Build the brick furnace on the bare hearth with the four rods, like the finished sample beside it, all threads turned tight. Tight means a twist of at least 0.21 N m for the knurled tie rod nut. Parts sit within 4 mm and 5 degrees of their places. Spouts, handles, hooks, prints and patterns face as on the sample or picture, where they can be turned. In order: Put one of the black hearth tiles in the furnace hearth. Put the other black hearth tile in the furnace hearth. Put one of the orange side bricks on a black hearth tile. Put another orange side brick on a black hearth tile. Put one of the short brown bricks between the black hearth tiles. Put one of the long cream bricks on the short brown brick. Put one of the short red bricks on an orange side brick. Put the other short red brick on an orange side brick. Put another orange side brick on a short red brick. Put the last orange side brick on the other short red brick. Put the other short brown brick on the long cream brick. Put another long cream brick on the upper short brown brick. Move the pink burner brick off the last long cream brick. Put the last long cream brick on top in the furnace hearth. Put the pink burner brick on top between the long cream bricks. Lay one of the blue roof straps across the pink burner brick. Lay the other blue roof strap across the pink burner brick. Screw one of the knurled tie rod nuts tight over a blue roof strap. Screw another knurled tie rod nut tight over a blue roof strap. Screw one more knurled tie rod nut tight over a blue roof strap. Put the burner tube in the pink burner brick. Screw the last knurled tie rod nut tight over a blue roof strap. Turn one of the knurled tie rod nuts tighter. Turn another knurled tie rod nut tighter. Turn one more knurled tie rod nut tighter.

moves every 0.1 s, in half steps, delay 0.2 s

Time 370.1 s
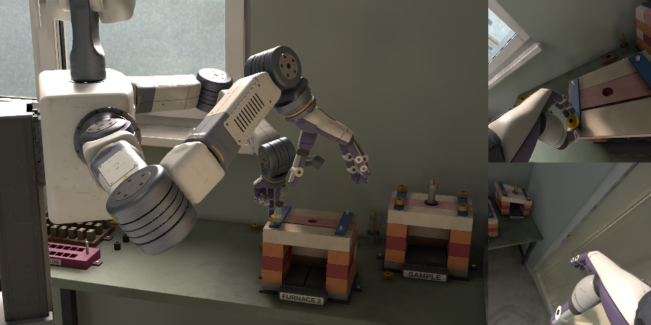C517 R537601551500600500596500526096t515488623i521606624m504606625r487607622l472604602e470591485 L523672685500600500515500401029t516475624i524432625m507431626r490460565l478461559e482598723

hold
hold
hold
hold
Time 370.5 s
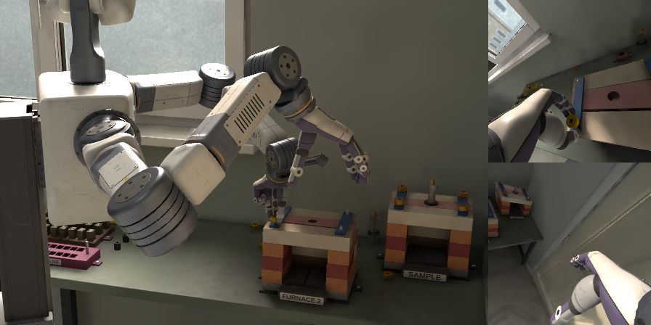C517 R537601551500600500596500526096t515488623i521606624m504606625r487607622l472604602e470591485 L523672685500600500526500403029t516475624i524432625m507431626r490460565l478461559e483595721

Lt499496500i500505500m500506499
hold
L501500503500502500500t500496500i500505500m500506500
L500500500500508500500t500499500i500501500m500501500
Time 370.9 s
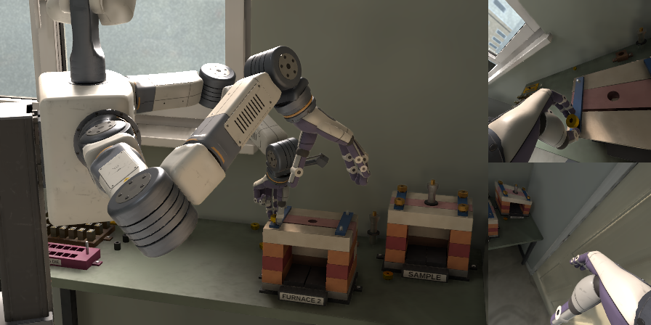C517 R537601551500600500596500526096t515488623i521606624m504606625r487607622l472604602e470592485 L523672685500600500525500403025t515473624i524434626m507433625r490460565l478461559e483595721

L501500498501520498500t501493498i500503499m499503499r500499500l501500499
L501500498501536498500t501486496i499506498m499505497r500500497l501500497
L500500500500566500500t501483495i499509497m499508496
L502500501500594500500r500500497e473466535
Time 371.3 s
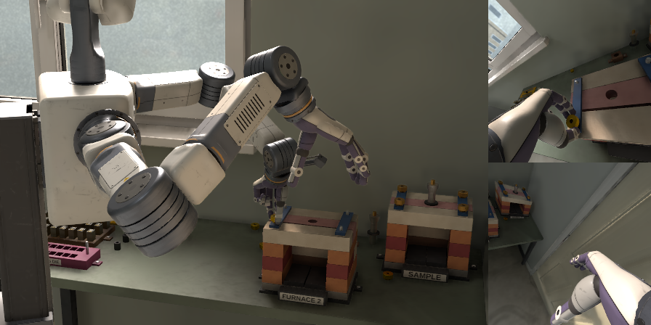C517 R537601551500600500596500526096t515488623i521606624m504606625r487607622l472604602e470592485 L523672685500600500516500401022t515472624i524435626m506435626r490460565l479461559e483595721

Re498496499 L500498500500610500500i499509497m500508497r500500497l501499497
L500498500500614500500
L500498500500614500500r500500497
L500498500500614500500t501484495r500500497l500500498e429476564
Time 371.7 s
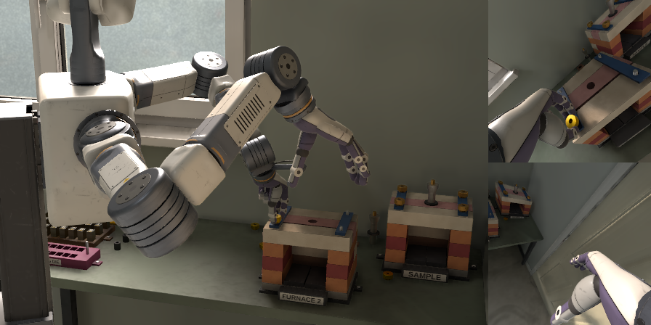C517 R537601551500600500596500526096t515488623i521606624m504606625r487607622l472604602e470592485 L523672685500600500463500407020t515471624i524436625m506436625r490460562l479461556e478589727

L500498500500614500500e415494571
L500498500500614500500
L500498500498614499500i498508498r499499498l500499498e425484549
L500500500498610499500
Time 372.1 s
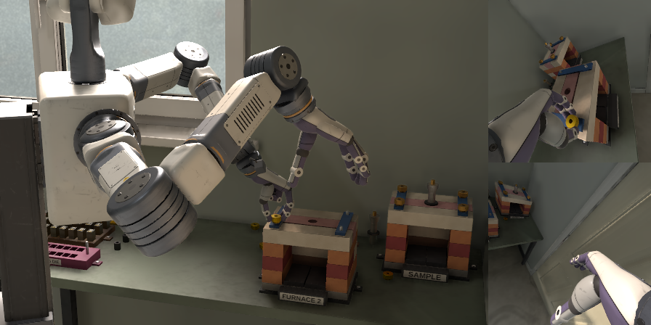C517 R537601551500600500596500526096t515488623i521606624m504606625r487607622l472604602e470591485 L523672685499600501408499462020t515471624i524436625m506436625r491460558l479460553e464584740

L501498498498580499500
L501498498498550499500r500498499l500499499
L501498498500532500500e509460487
L501498498500526500500
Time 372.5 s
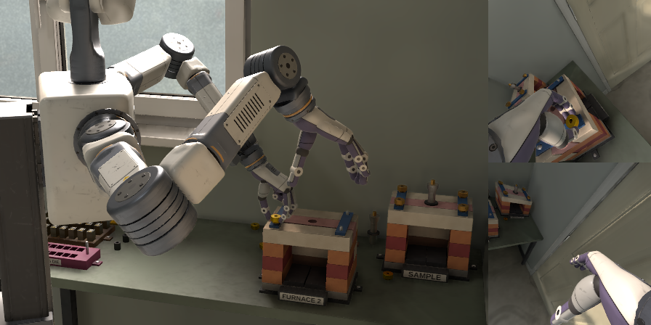C517 R537601551500600500596500526096t515488623i521606624m504606625r487607622l472604602e470591485 L523672685500600501406500534020t515471624i523436625m506436625r490459557l479459551e454580746

L501498498499526502500
L500500500499526502500e518462476
L500498500500526500500e513480484
L500498500500526500500e502492497
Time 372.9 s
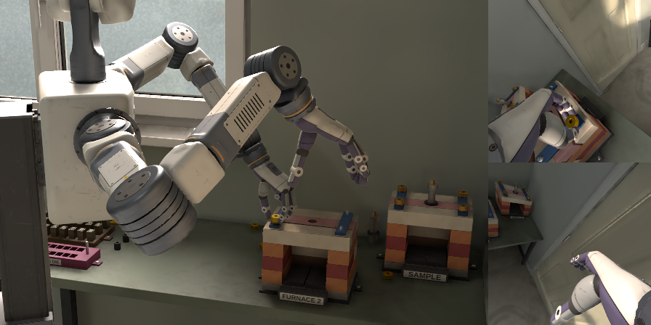C517 R537601551500600500596500526096t515488623i521606624m504606625r487607622l472604602e470591485 L523672685500600500413500549020t515471624i523436625m506436625r490458556l478458551e457572743

L500498500500526500500e496510507
L501500498501530498500
L501498498500532500500
L501498498500532500500
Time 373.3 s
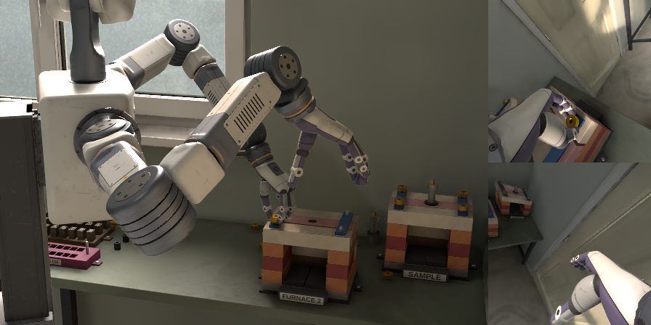C517 R537601551500600500596500526096t515488623i521606624m504606625r487607622l472604602e470591485 L523672685500600500425500566020t515472624i523436625m506436625r490458556l478458551e458570741

L500498500500532500500
L500498500500534500500
L501498498500534500500
L500498500500540500500
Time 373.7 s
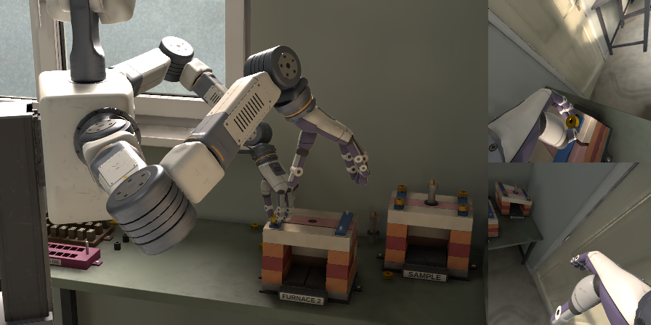C517 R537601551500600500596500526096t515488623i521606624m504606625r487607622l472604602e470591485 L523672685500600500439500579020t515472624i523436625m506436625r490458556l478458551e453582747

L500498500500562500500
L500500500500586500500e540544479
L501500498500604500500
L501498498500610500500e571526451
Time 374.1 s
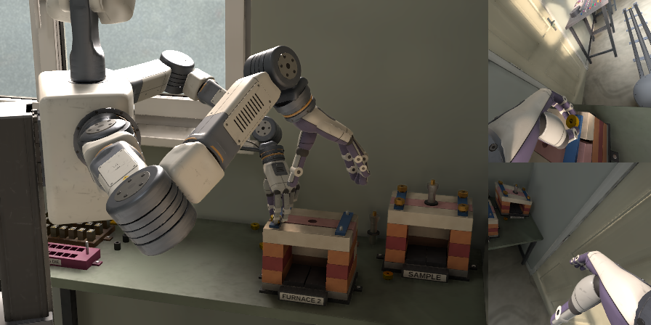C517 R537601551500600500596500526096t515488623i521606624m504606625r487607622l472604602e470591485 L523672685500600500472500596020t515472624i523436625m506436625r490458556l478458551e454591748

L501498498500614500500
L501498498500616500500e578510432
L501498498500616500500t499483495r500499500e578500425
L501498498503618499500
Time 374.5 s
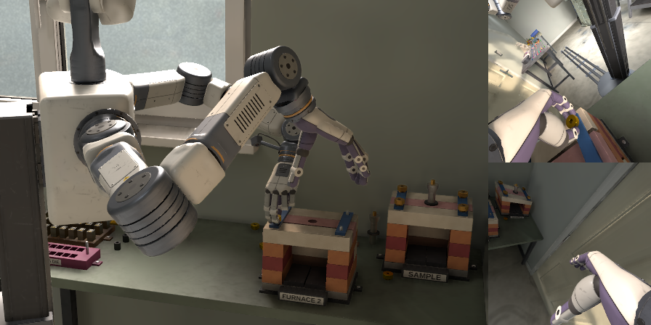C517 R537601551500600500596500526096t515488623i521606624m504606625r487607622l472604602e470591485 L523672685500600499545500589021t515472624i523436625m506436625r490458556l478458551e466598739

L499498497503616499500e558494430
L499498497503618499500e550490435
L501498498503616499500e539480444
L501498498503612499500
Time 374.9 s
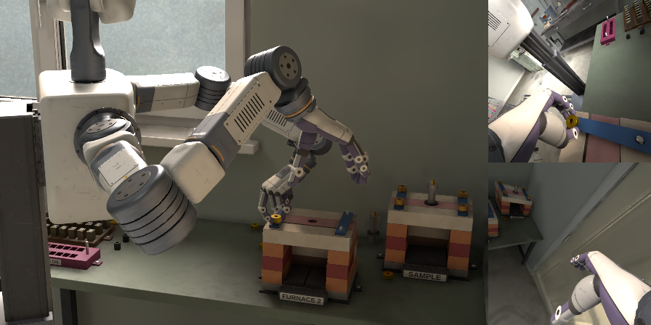C517 R537601551500600500596500526096t515488623i521606624m504606625r487607622l472604602e470591485 L523672685500600499595500530020t515472624i523436625m506436625r490457556l478458551e480598726

L498498499503592499500
L498498499503564499500e512484482
L500498500503534499500
L498498499501514498500
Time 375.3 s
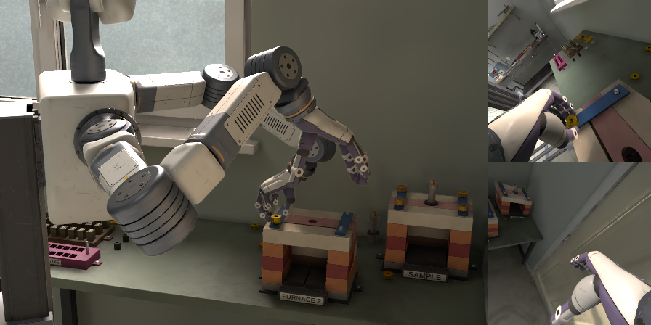C517 R537601551500600500596500526096t515488623i521606624m504606625r487607622l472604602e470591485 L523672685499600499593500463020t515471624i524436625m506436625r490457556l478458551e485595717

hold
hold
L500498500503498499500t499487496i499507498m500505498
L498498499503492499500t500495499i500503499m500502499
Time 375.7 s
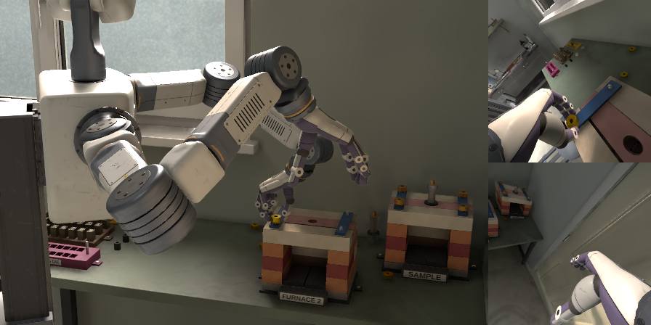C517 R537601551500600500596500526096t515488623i521606624m504606625r487607622l472604602e470591485 L523672685499600499589500454020t515471624i524436625m506436625r490457556l478458551e486594716

L498498499501474498500t500501500i500499500m500499500
L500498500501452498500t500503500i500497500m500497500
L499498502501424498500t500503500i499497500e490510519
L499500502501402498500
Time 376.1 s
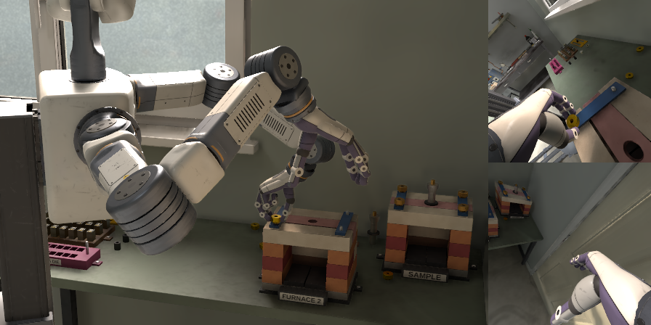C517 R537601551500600500596500526096t515488623i521606624m504606625r487607622l472604602e470591485 L523672685499600499594500465023t515473624i524435626m506435625r490457556l478458551e486594716

L501502503501390498500t500501500i500498500m500499500r500500501l500500501e470510545
L501502503500386500500m500499500r500502504l500501504
L501500503500386500500
L499500502500386500500m500499500r500501504l501503503e440506570
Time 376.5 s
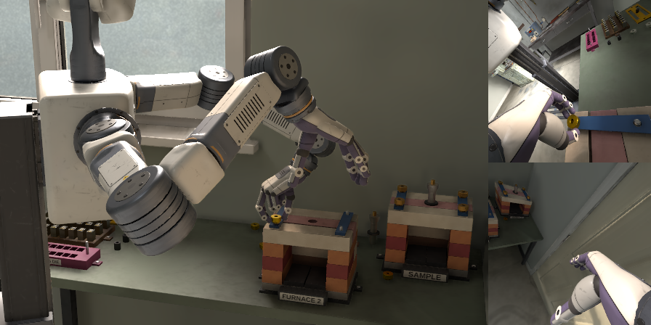C517 R537601551500600500596500526096t515488623i521606624m504606625r487607622l472604602e470591485 L523672685500600500595500530028t515475624i523432625m506432625r490457557l478458551e482597722

L500500500498388499500r500500504l501502503e428492573
L500500500499386497500l501501503
L497500501501386498500r500500503e420482567
L497500501501388498500l500500502
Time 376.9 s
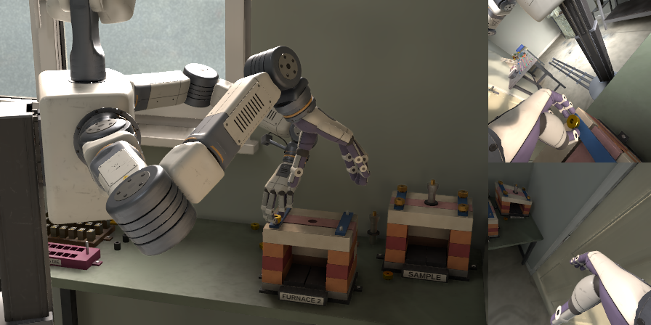C517 R537601551500600500596500526096t515488623i521606624m504606625r487607622l472604602e470591485 L523672685500600500546500589029t515475624i524431626m506431625r490459562l479461556e471598735

L500500500499396497500r500500502l500500502e433470544
L498500499499404497500
L498500499499420497500r500501501e468448515
L499500497498440499500r500501501l500500501
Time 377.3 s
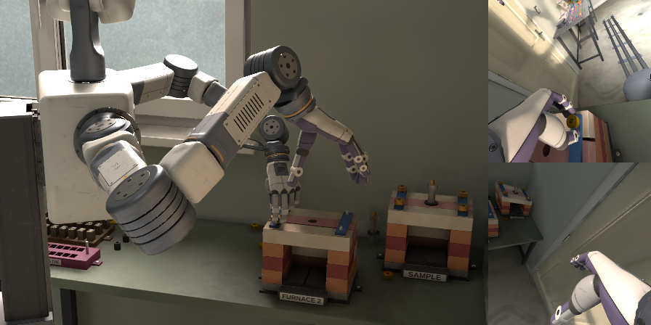C517 R537601551500600500596500526096t515488623i521606624m504606625r487607622l472604602e470591485 L523672685500600501473499596029t515475624i524431626m506431625r490459565l479461559e456594746

L501498498498456499500
L501500498500464500500
L500500500500464500500
L497500501500464500500e516448479
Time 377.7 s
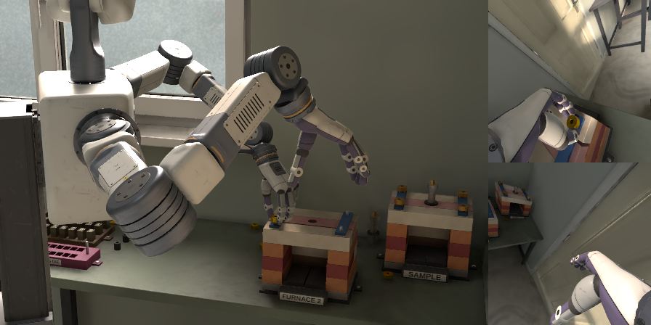C517 R537601551500600500596500526096t515488623i521606624m504606625r487607622l472604602e470591485 L523672685500600500438500578029t515475624i524431626m506431625r490460566l479461560e453584748

L497500498500462500500e505478492
L498500496499458502500e486528515
L501500498500452500500e471566529
L502500504500450500500e470580528
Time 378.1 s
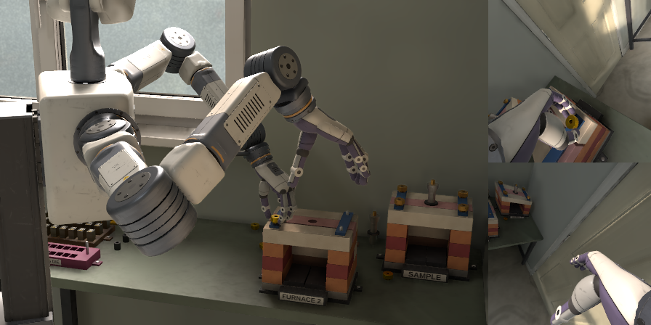C517 R537601551500600500596500526096t515488623i521606624m504606625r487607622l472604602e470591485 L522672685500600500423500563029t515475624i524431626m506431625r490460566l478461560e455576745

L503500507501450498500
L502500504500434500500
L501500498500412500500
L502498497501396498500
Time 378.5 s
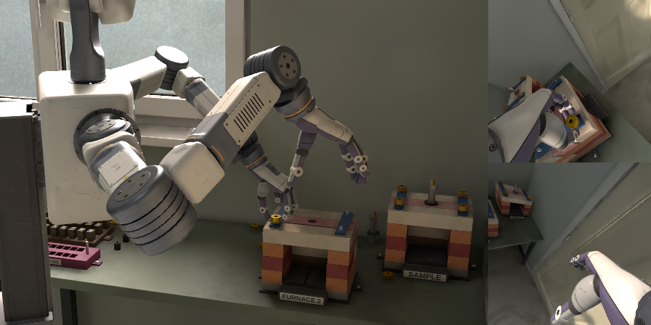C517 R537601551500600500596500526096t515488623i521606624m504606625r487607622l472604602e470591485 L523672685500600500405500530029t515475624i524431626m506431625r490460566l478461560e450589750

L501498498501388498500e571530458
L501500498500386500500
L501502498500386500500
L501502498502386501500e578536432
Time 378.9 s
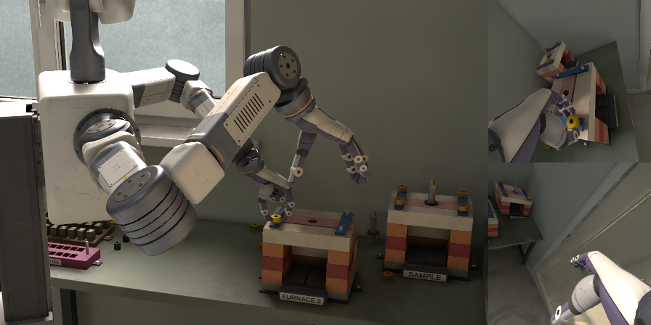C517 R537601551500600500596500526096t515488623i521606624m504606625r487607622l472604602e470591485 L523672685500600500408500460029t515475624i524431626m506431625r490460566l478461560e457597746

L498502499502386501500e570534429
L498502499501388503500e565510430
L498502499501388503500e562476431
Re502504501 L501500498501402503500e554450440
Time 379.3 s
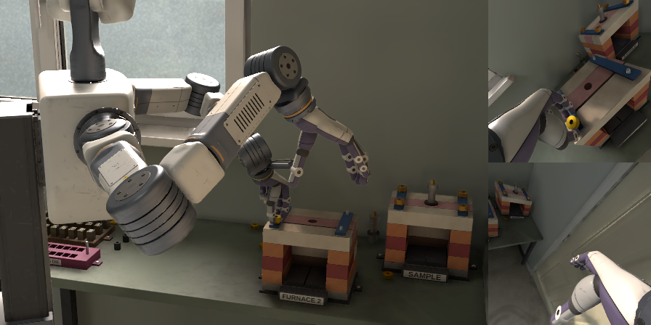C517 R537601551500600500596500526096t515488623i521606624m504606625r487607622l472604602e470591485 L523672685501600500463500407029t515475624i524431626m506431625r490460566l479461560e472604733

L501500498502428501500e540448454
Re503506502 L500502500500458500500
hold
L499500502499496502500
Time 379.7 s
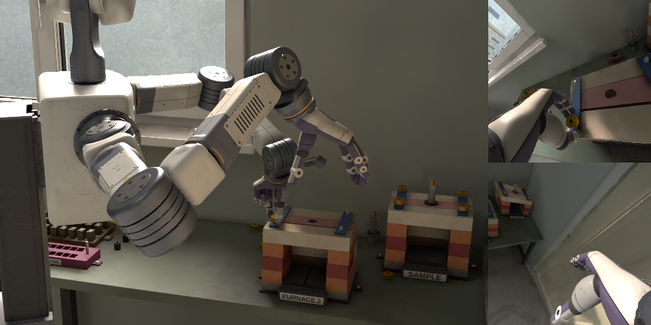C517 R537601551500600500596500526096t515488623i521606624m504606625r487607622l472604602e470591485 L523673685500600500522500402029t515475624i524431626m506431625r490460566l479461560e482597722

L497502501
hold
hold
hold
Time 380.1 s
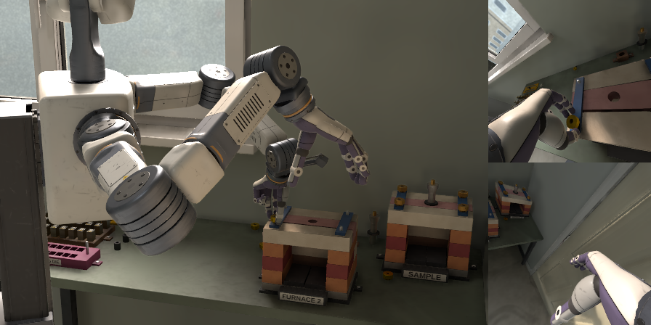C517 R537601551500600500596500526096t515488623i521606624m504606625r487607622l472604602e470591485 L523672685500600500526500403029t515475624i524431626m506431625r490460566l479461560e483596721

hold
L500500500
hold
hold
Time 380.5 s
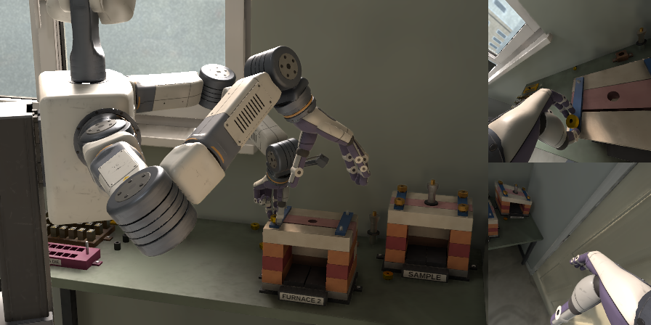C517 R537601551500600500596500526096t515488623i521606624m504606625r487607622l472604602e470591485 L523672685500600500525500403029t515475624i524431626m506431625r490460566l479461560e483596721

Li500502500m500501500
Lt500496500i500505500m500504500
L500500500500502500500i500505500
Li500506500m500504500
L500500500500506500500t500499500i500501499m501500500
